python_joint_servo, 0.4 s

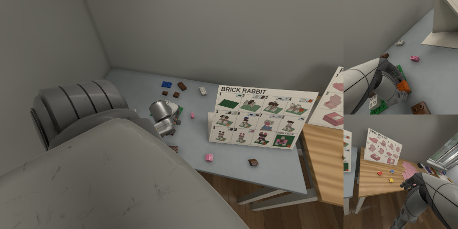R joints 23 46 -4 125 40 -100 34, 589 -382 354, 0 0 -100, 100 -2 0, 104, tips 9 -10 133, 25 112 135, 7 113 135, -11 113 131. L joints -23 22 -4 116 -4 -62 42, 379 449 27, 0 0 -100, -86 -51 0, 25, tips 15 -30 134, 26 -71 135, 6 -71 135, -11 -47 60. Torso joints 829. Base. Head 55 55. Camera 94 58 767, 33 47 -82, 82 -57 0
right.servo_j([0.402, 0.810, -0.064, 2.186, 0.703, -1.741, 0.589])
right.gripper.move(0.104)
right.move_thumb(0.009, -0.010, 0.133)
right.move_index(0.025, 0.112, 0.135)
right.move_middle(0.007, 0.113, 0.135)
right.move_ring(-0.011, 0.113, 0.131)
left.servo_j([-0.403, 0.377, -0.066, 2.025, -0.074, -1.080, 0.738])
left.gripper.move(0.025)
left.move_thumb(0.015, -0.030, 0.134)
left.move_index(0.026, -0.071, 0.135)
left.move_middle(0.006, -0.071, 0.135)
left.move_ring(-0.011, -0.047, 0.060)
torso.move(0.829)
base.move(0.000, 0.000, 0.000)
head.move(0.959, 0.961)

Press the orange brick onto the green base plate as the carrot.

right.servo_j([0.402, 0.810, -0.064, 2.187, 0.703, -1.742, 0.590])
left.servo_j([-0.402, 0.376, -0.066, 2.021, -0.075, -1.079, 0.740])
left.gripper.move(0.027)
left.move_thumb(0.015, -0.029, 0.134)
left.move_index(0.026, -0.072, 0.135)
left.move_middle(0.006, -0.072, 0.135)
